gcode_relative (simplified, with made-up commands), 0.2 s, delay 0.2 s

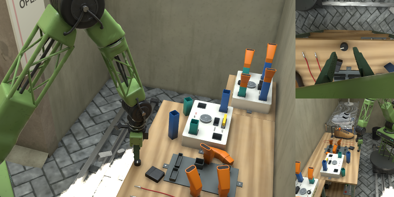R 667 20 58, 0 0 -100, 50 87 0, 47. Base. Camera 239 -874 1049, 38 72 -58, 89 -46 1

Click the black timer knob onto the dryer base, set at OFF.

G91 G1 X0.5 Y-2.3 Z-21.9 A0.0 B0.0 C0.4 S46.8
